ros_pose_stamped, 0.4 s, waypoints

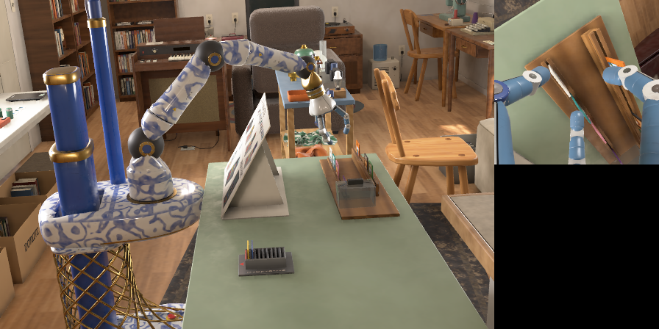R 677 99 108, 35 -3 -94, 39 -90 17, 66, tips 0 -41 147, 36 20 146, -35 21 147. Base. Camera 212 -1922 721, 8 94 -32, 99 -10 -6
pose: {position: {x: 0.6765, y: 0.0990, z: 0.1078}, orientation: {x: 0.961, y: 0.212, z: 0.168, w: 0.052}}
gripper: {position: 0.0661}
thumb: {thumb_x: 0.0000, thumb_y: -0.0412, thumb_z: 0.1471}
index: {index_x: 0.0357, index_y: 0.0202, index_z: 0.1462}
middle: {middle_x: -0.0351, middle_y: 0.0211, middle_z: 0.1469}
base: {forward: 0.0000, left: 0.0000, turn_left: 0.000}

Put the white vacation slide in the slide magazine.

pose: {position: {x: 0.6813, y: 0.0966, z: 0.0642}, orientation: {x: 0.961, y: 0.216, z: 0.167, w: 0.047}}
gripper: {position: 0.0667}
index: {index_x: 0.0354, index_y: 0.0200, index_z: 0.1462}
middle: {middle_x: -0.0354, middle_y: 0.0212, middle_z: 0.1469}
base: {forward: 0.0001, left: -0.0002, turn_left: 0.000}
